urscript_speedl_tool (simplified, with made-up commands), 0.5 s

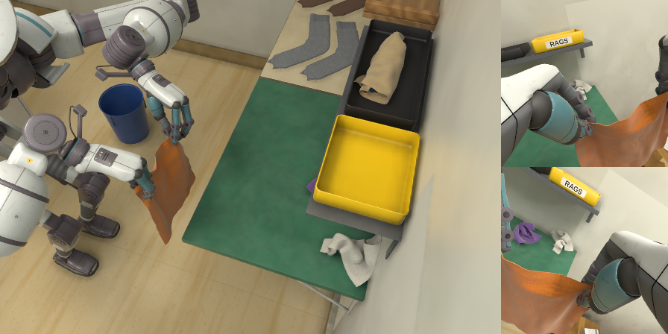R -260 852 521, 28 96 -2, 91 -27 -32, 0, tips 19 48 154, 26 62 154, 5 61 155. L -207 850 678, 9 89 -45, -91 26 33, 0, tips 22 -52 153, 34 -64 155, 5 -60 154. Base. Camera 1918, -1 83 56, 100 1 0

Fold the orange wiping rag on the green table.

right: speedl(in_tool([0.000, 0.000, 0.000, 0.00, 0.00, 0.00]), a=5)
right: rq_move(254)
right: set_thumb([0.000, 0.000, 0.000])
right: set_index([0.000, 0.000, 0.000])
right: set_middle([0.000, 0.000, 0.000])
left: speedl(in_tool([0.000, 0.000, 0.000, 0.00, 0.00, 0.00]), a=5)
left: rq_move(255)
left: set_thumb([0.000, 0.000, 0.000])
left: set_index([0.000, 0.000, 0.000])
left: set_middle([0.000, 0.000, 0.000])
set_base([0.000, 0.000, 0.000])
